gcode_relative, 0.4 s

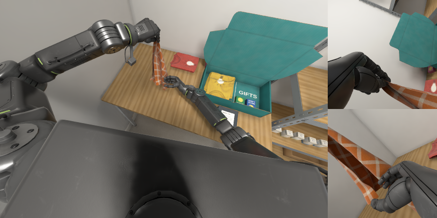R 519 74 958, -21 98 -3, 98 21 0, 31, tips 12 17 104, 18 61 105, 3 61 105, -11 62 102, -23 64 92. L 548 121 1191, 64 -20 -75, -40 75 -53, 0, tips 10 -42 102, 19 -41 105, 0 -44 108, -11 -38 102, -23 -40 92. Base. Camera 112 12 1490, 40 7 -91, 18 -98 0

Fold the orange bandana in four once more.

T1 G91 G1 X-3.1 Y22.9 Z-0.5 A0.2 B-0.4 C2.5 S31.2
